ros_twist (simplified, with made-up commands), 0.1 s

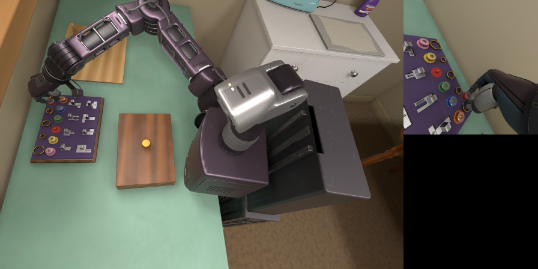R 572 -154 867, 9 -16 -98, 86 50 0, 4, tips 13 29 104, 12 55 106, 6 37 58, -8 34 52, -18 34 47. Base. Camera 195 201 1490, -16 -47 -87, -97 -9 23

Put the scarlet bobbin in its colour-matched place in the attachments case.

twist: {linear: {x: -0.047, y: 0.174, z: -0.022}, angular: {x: 0.00, y: 0.00, z: 0.00}}
gripper: {position: 0.000}
thumb: {thumb_x: 0.000, thumb_y: 0.000, thumb_z: 0.000}
index: {index_x: 0.000, index_y: 0.000, index_z: 0.000}
middle: {middle_x: 0.000, middle_y: 0.000, middle_z: 0.000}
ring: {ring_x: 0.000, ring_y: 0.000, ring_z: 0.000}
little: {little_x: 0.000, little_y: 0.000, little_z: 0.000}
cmd_vel: {linear: {x: 0.000, y: 0.000}, angular: {z: 0.00}}
